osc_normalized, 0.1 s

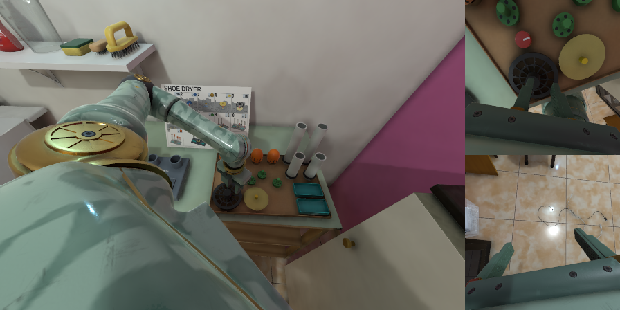R -203 -389 499, -41 -35 -84, -84 49 21, 110. L 309 290 862, -2 0 -100, 15 -99 0, 32. Base. Head 50 49. Camera 110 60 1390, 43 50 -75, 76 -65 0

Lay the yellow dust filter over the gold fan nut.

[0.000, 0.000, 0.000, 0.000, 0.000, 0.000, -1.00, 0.086, -0.094, -0.018, 0.000, 0.003, 0.096, 0.42, 0.000, 0.000, 0.000, 0.000, 0.000]
